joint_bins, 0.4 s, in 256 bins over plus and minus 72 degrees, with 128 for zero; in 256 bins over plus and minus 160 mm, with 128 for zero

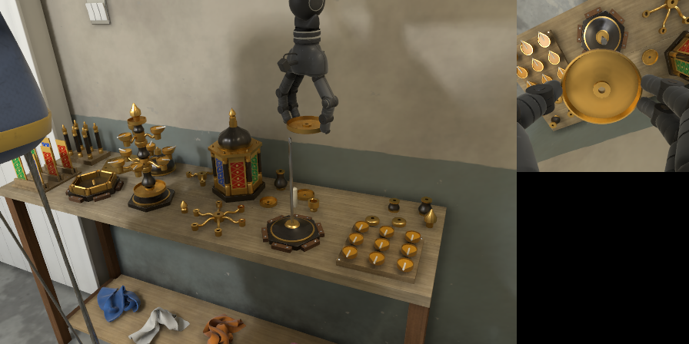R joints 103 39 -120 109 -66 2 78, 719 -223 306, 0 1 -100, 17 98 1, 92, tips 0 -60 176, 15 54 178, -15 55 178. Torso joints 910. Camera -69 -799 643, 65 62 -44, 67 -74 -6

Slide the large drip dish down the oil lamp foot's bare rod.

128 129 128 138 127 124 136 130 128 128 128 128 128 128 128 128 128 128
